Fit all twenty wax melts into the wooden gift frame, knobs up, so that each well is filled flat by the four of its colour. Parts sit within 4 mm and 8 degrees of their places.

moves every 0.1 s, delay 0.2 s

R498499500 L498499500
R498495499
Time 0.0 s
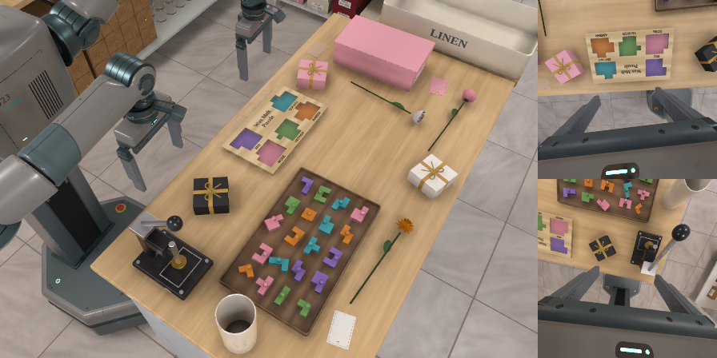C555 R440706405500600500452500412128e386651339 L491731518500600500452500412128e437646582

R498488499
R498479500
R498471500
R498466500
R498464500
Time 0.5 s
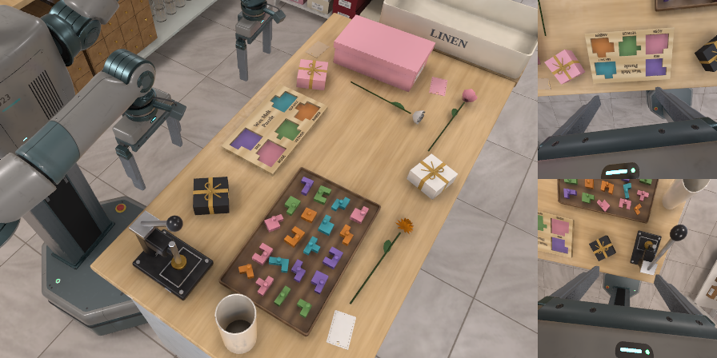C555 R439702405500600500452500412128e386649340 L491731518500600500452500412128e437646582

R498466500e495478510
R499470499e492473510
R498477499e491476508
Re495485506
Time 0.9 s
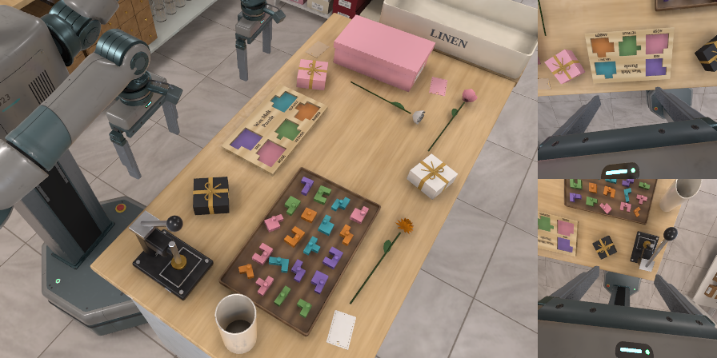C555 R439692405500600500452500412128e384642343 L491731518500600500452500412128e437646582

hold
hold
L499498499
hold
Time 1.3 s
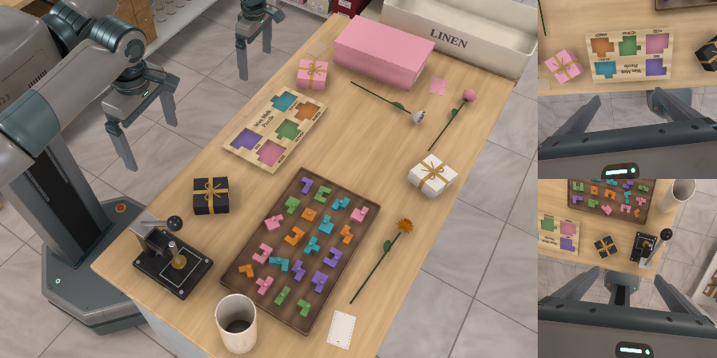C555 R439687405500600500452500412128e382638344 L491731518500600500452500412128e437646582

R498499500
hold
R497498500
hold
R497498499
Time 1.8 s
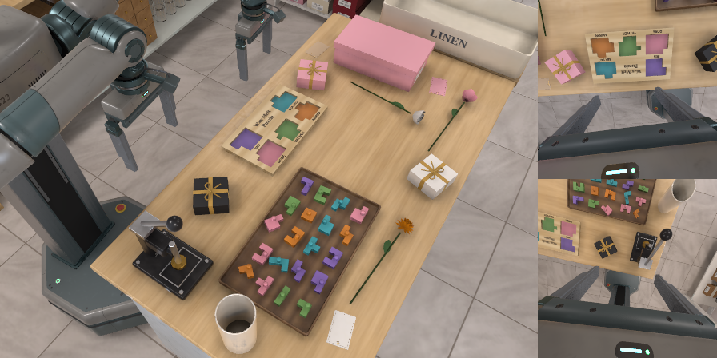C555 R439687405500600500452500412128e382638344 L491731518500600500452500412128e437646582

R497499499
hold
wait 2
B500500497
B501500489
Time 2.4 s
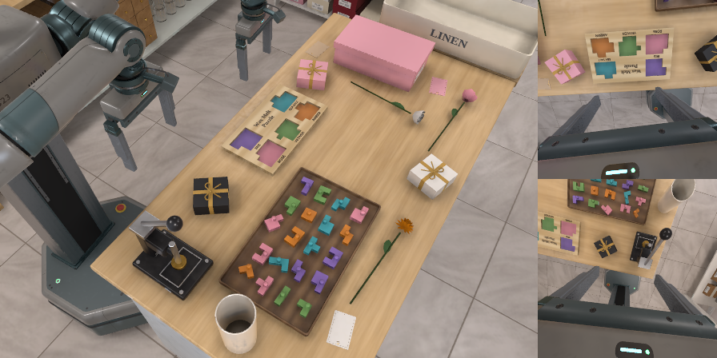C555 R439687405500600500452500412128e382638344 L491731518500600500452500412128e437646582

B503499476
B505498462
B506498450
B507498441
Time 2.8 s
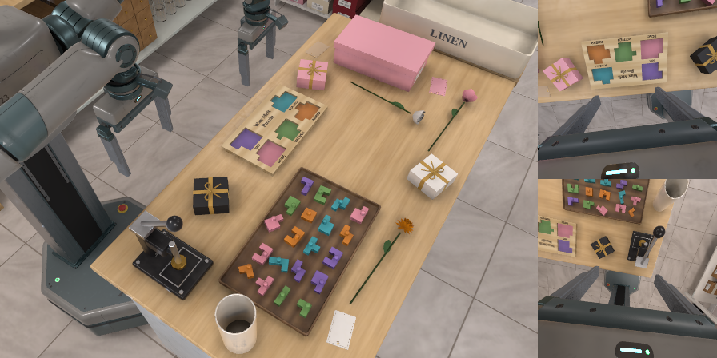C555 R435687397500600500446500416128e374638339 L495731506500600499446499416128e446646573

B507497434
B508497428
B508497425
B508497425
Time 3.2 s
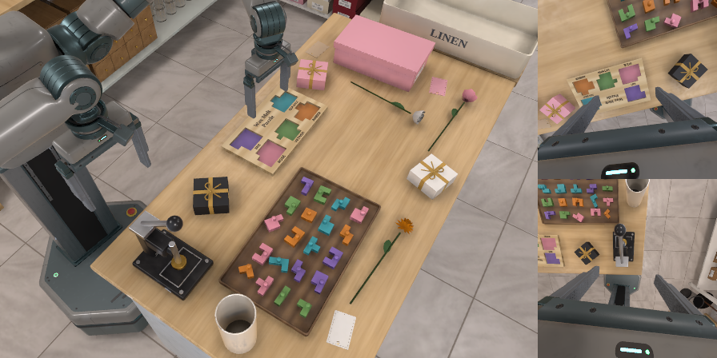C555 R422687373500600500431500428128e350638330 L502731469500600500431500428128e466646545

B508497428
B508497434
B507498442
B505498451
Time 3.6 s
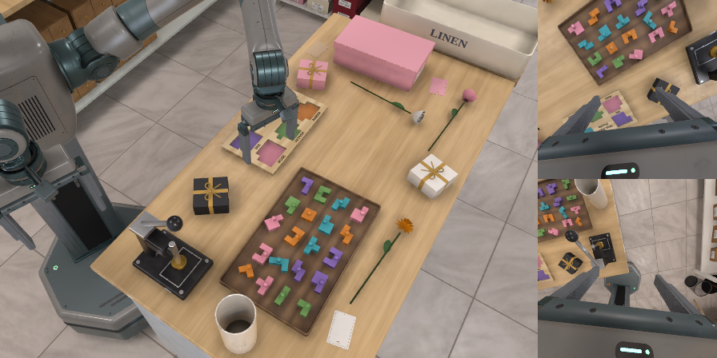C555 R401687352500600500417500445128e323638324 L500731428500600500417500445128e482646510

B504499463
B503499476
B501500489
hold
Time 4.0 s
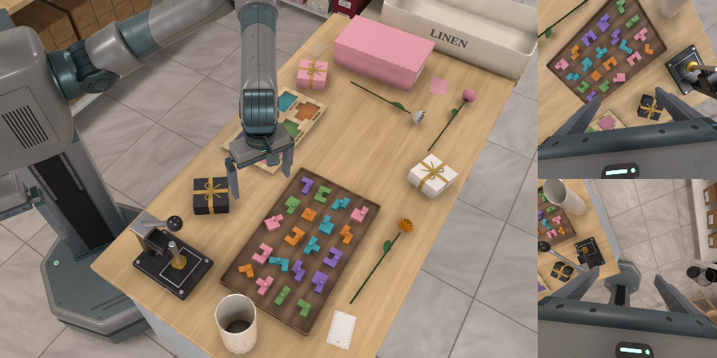C555 R388687342500600500411500455128e307638324 L495730406500600500411500455128e487646490

hold
hold
hold
hold
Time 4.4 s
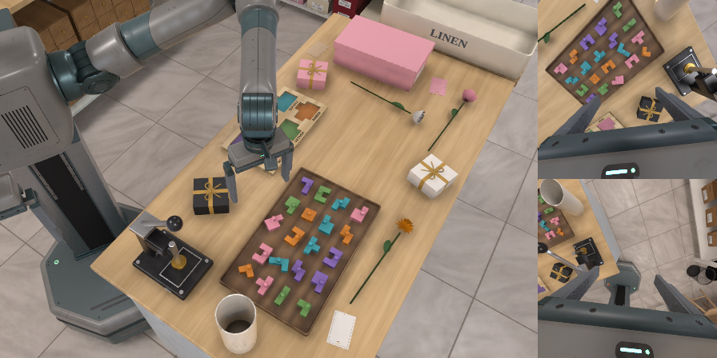C555 R388687342500600500411500455128e307638324 L496731406500600500411500455128e487646489

hold
L500498502
R499499502 L501498503
L503497505500499499500
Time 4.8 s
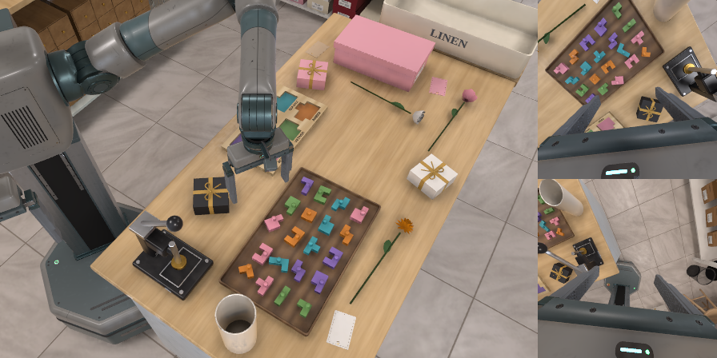C555 R388687342500600500411500455128e307638324 L495731406500600500411500455128e487646489

L505497506499498499500
L508496508
L510495510499497499500e499502508
L513494512499497499500e498501509
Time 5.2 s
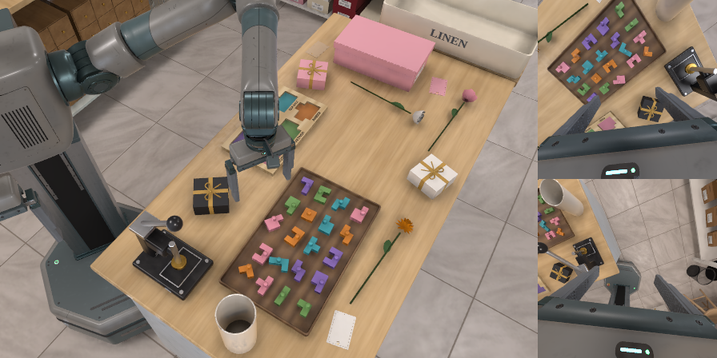C555 R388687342500600500411500455128e307638324 L497730407500600499411500454128e487647491

L514494514499496499500e498501511
L516493515499496498500e498503513
L517494517499496498500e498505514
L518494519499496499500e498507516
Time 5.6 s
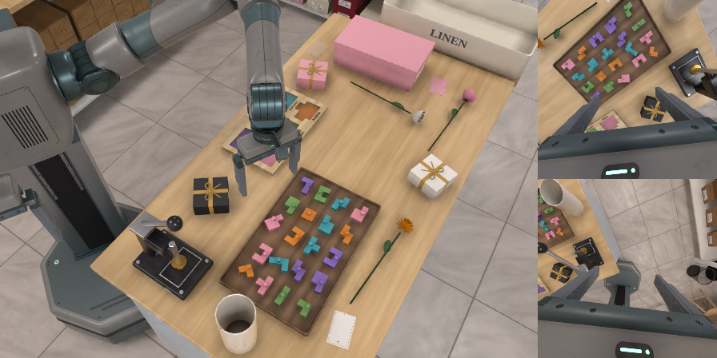C555 R388687342500600500411500455128e307638324 L502729411501600498413500450128e487648496

L519495520499496499500e499509517
L520495521498495499500e498509518
L520497523498495499500
L519498524499495499500
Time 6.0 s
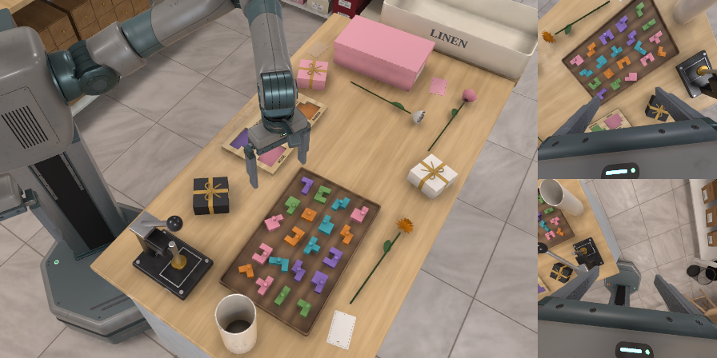C555 R388687342500600500411500455128e307638324 L509727417503600496416500446128e486651502

L518500524499495500500
L518501523499495500500
L517503523498495500500
L516505522498496501500
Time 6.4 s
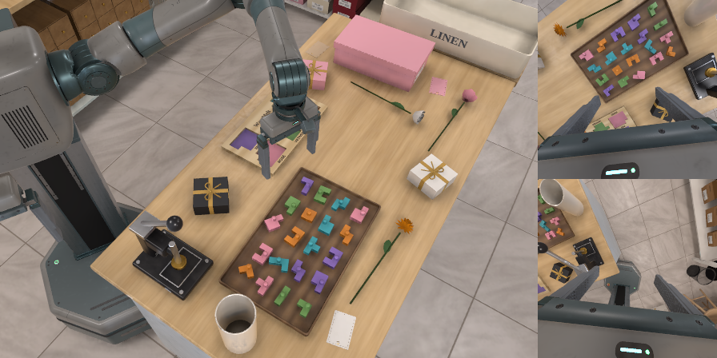C555 R388687342500600500411500455128e307638324 L515727424503600495419499442128e486657509

L515507521499496501500e501523513
L514508519499497502500e502524510
L513510517499497502500e503526508
L512511515499498502500e504529506
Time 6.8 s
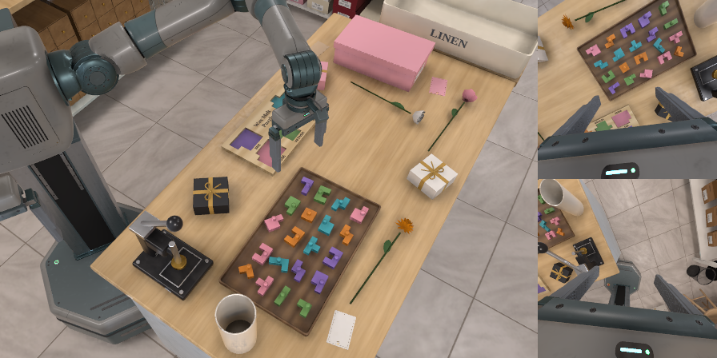C555 R388687342500600500411500455128e307638324 L521729431502600492421496438128e485664514

L510512512499498502500e505530503
L508513509499499502500e506531500
L507514506499500502500e506533499
L506514502499500502500e507532495
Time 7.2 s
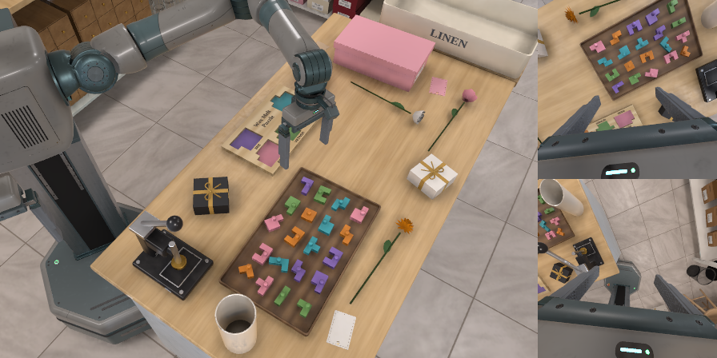C555 R388687342500600500411500455128e307638324 L525733435499600491423493437128e486672517

L505513499500501502500e508532492
L504512496500502502500e509530489
L504511493500503502500
L503509490500503502500
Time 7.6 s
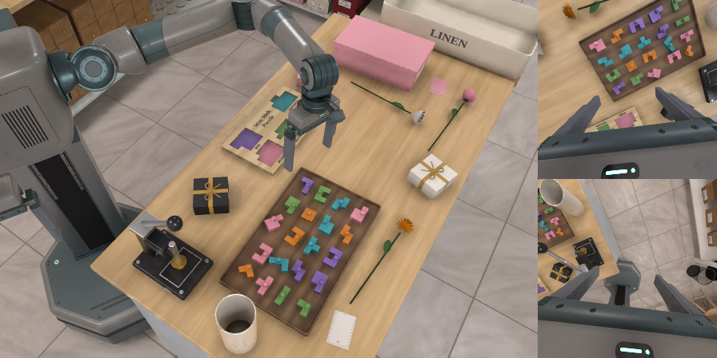C555 R388687342500600500411500455128e307638324 L527738435496599490423491437128e488681516

L503507489501503502500
L502506487501504501500
Re503502500 L502504485501504501500e509518478
L502502484501504500500
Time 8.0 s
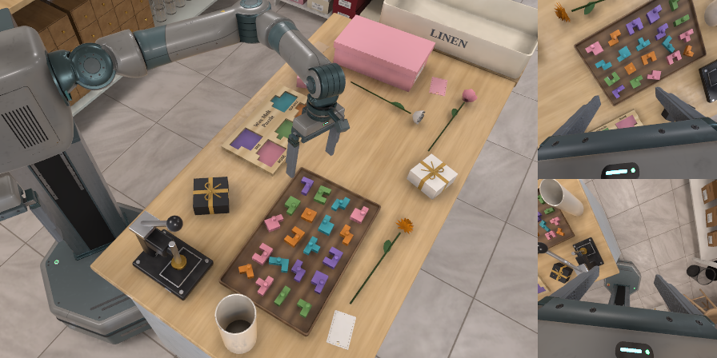C555 R388687342500600500411500455128e307638324 L529741431493599491421489440128e490688510

L502499482501505500500
L502496480502505499500e510510473
L502495481502505499500e509506475
L502493482502505498500e508502476
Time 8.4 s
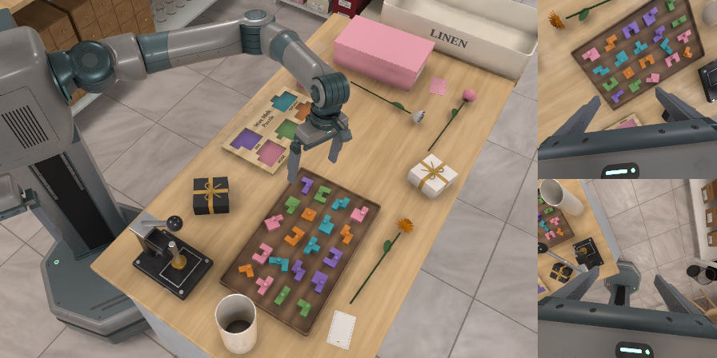C555 R388687342500600500411500455128e307638324 L530742426492599492418489444128e493692504

L502492484502505498500e507501476
L502490484502504498500e507499477
L502489485502504498500e506498477
L502488486502504498500e505497480
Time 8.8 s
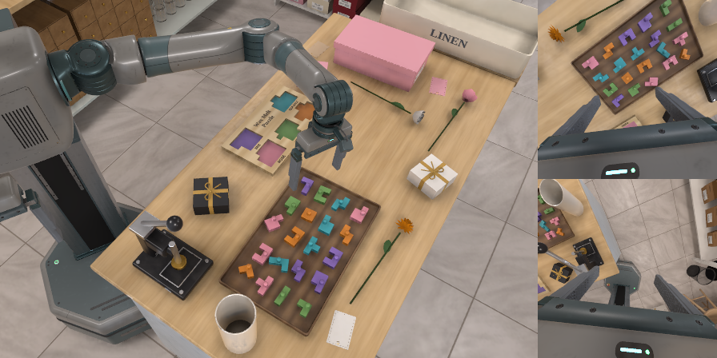C555 R388687342500600500411500455128e307638324 L531740420494600495415492448128e495692497

L502488487502504497500e505496480
L502488488e505495481
L502487489502503497500e504495483
L501487491e504496484
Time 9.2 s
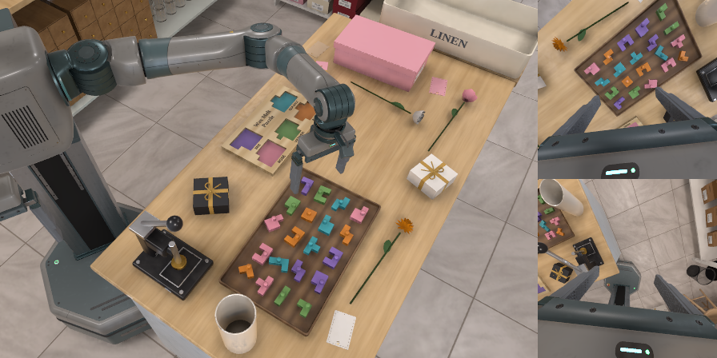C555 R388687342500600500411500455128e307638324 L532737416496600497413495452128e496690491

L501488492501502498500e503496486
L501490494501502498500e503496487
Re502500500 L501490494501502498500e502495488
L500492496e501495490
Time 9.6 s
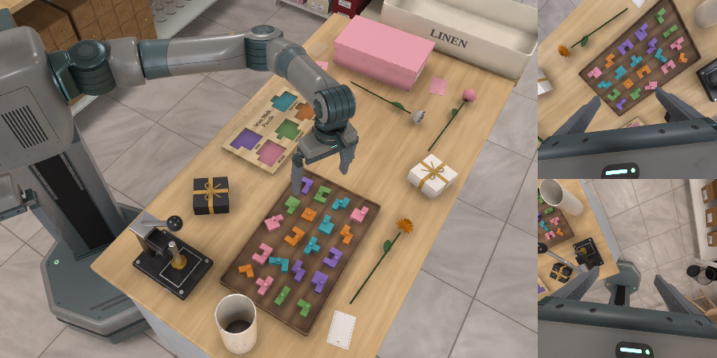C555 R388687342500600500411500455128e307638324 L533733413498600499411498454128e497689487

L500493497501501498500
L499494498
hold
hold
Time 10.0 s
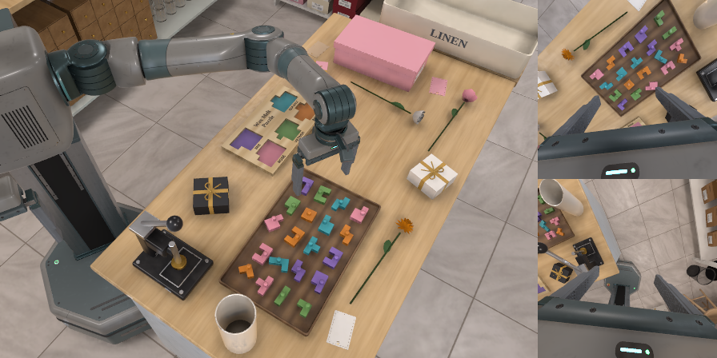C555 R388687342500600500411500455128e307638324 L534731411500600500411500455128e497688485

hold
hold
hold
L498498501
L497497501
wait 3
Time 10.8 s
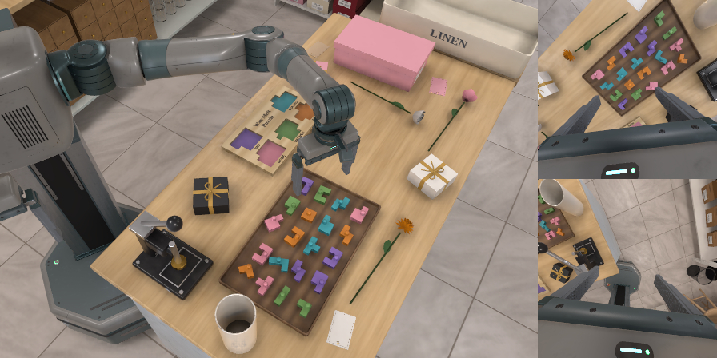C555 R388687342500600500411500455128e307638324 L534731411500600500411500455128e497687485

L502503501500500500460
L507508502500500500460
L510519502500500500460
L512529502500500500460
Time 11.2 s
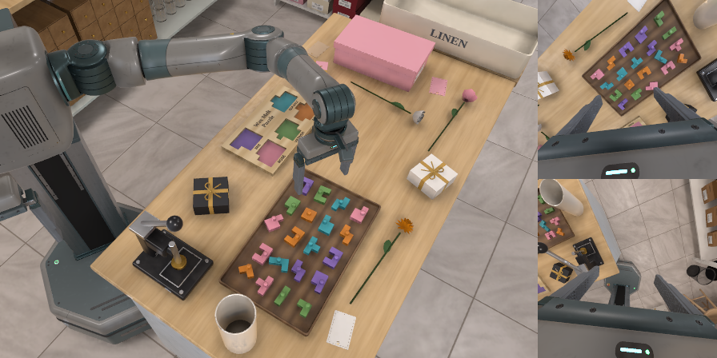C555 R388687342500600500411500455128e307638324 L534732412500600500411500455090e497688485

L511541502500500500460
L509548503500500500474
L506550503
L504547502
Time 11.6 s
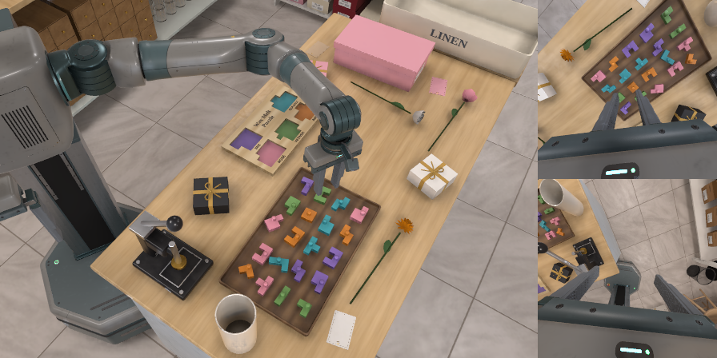C555 R388687342500600500411500455128e307638324 L538743412500600500411500455024e497691485

L502542501
L500536501
L499529501
L499523501
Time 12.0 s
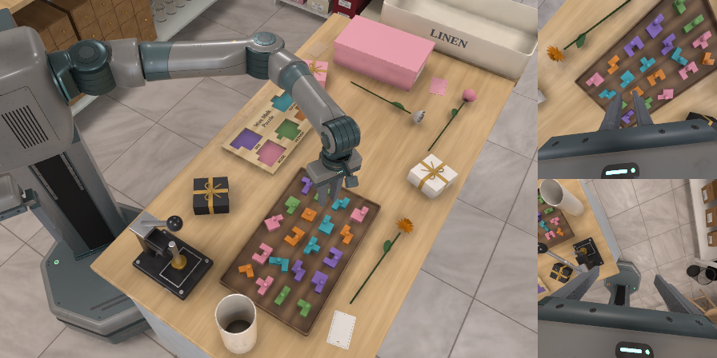C555 R388687342500600500411500455128e307638324 L540758412499600500411500455024e497694486

L499517501
L498511500
L498506500
hold
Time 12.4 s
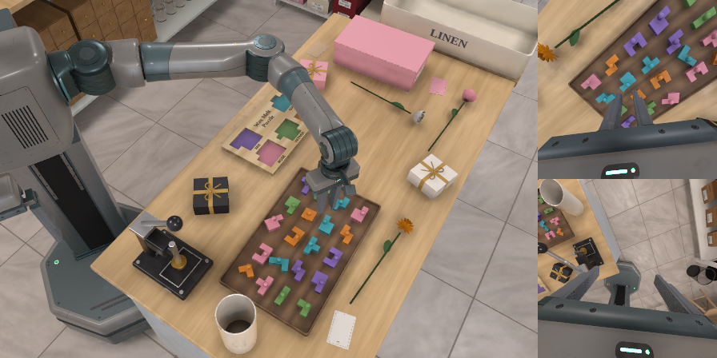C555 R388687342500600500411500455128e307638324 L540765412500600500411500455024e497696486

hold
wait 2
L499499499
L500501496
L500507493
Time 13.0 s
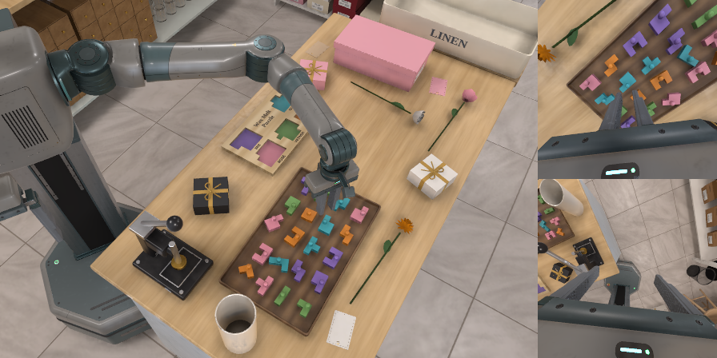C555 R388687342500600500411500455128e307638324 L540766412500600500411500455024e497696486

L500515492
L500521494
L500524496
L499523499500500499495
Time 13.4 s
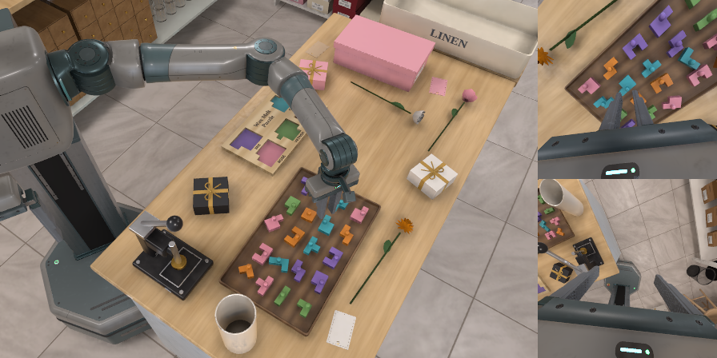C555 R388687342500600500411500455128e307638324 L540770410499600500411500455024e497698484

L499520500
L498515500
L498511500
L499506500
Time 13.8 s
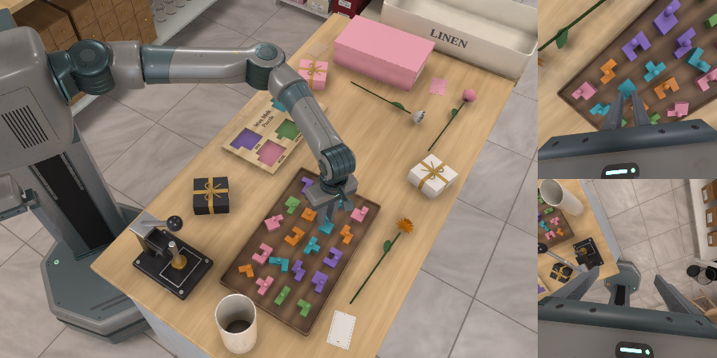C555 R388687342500600500411500455128e307638324 L540777410500600500411500455019e497700483

L499503500
L499500500500500500488
hold
hold
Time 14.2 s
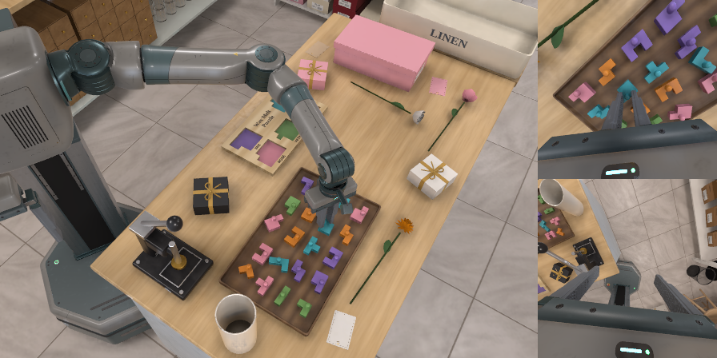C555 R388687342500600500411500455128e307638324 L540779409500600500411500455014e497701482

hold
hold
L498498501499500500495
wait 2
L499499501500500500500
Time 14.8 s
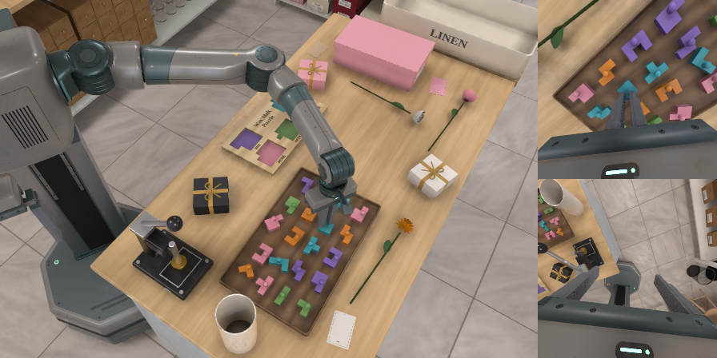C555 R388687342500600500411500455128e307638324 L540779409500600500411500455012e497701483

L499499500
hold
L498497500
L498492500
